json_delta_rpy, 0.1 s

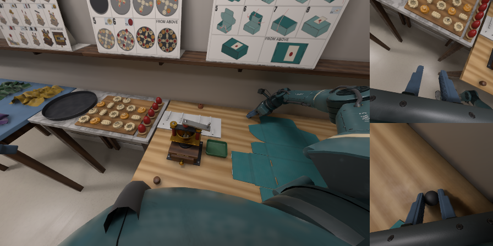R 507 -599 18, 44 22 -87, 46 -89 0, 27. L 395 325 282, 48 -15 -86, -30 -95 0, 32. Base. Head -20 46. Camera 105 -27 529, 66 -24 -72, -34 -94 0

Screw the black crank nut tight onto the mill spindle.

{"right": {"position": {"x": -8.1, "y": 5.6, "z": 6.8}, "rotation": {"roll": 0.0, "pitch": 0.0, "yaw": 0.8}, "grip": 0.00}}
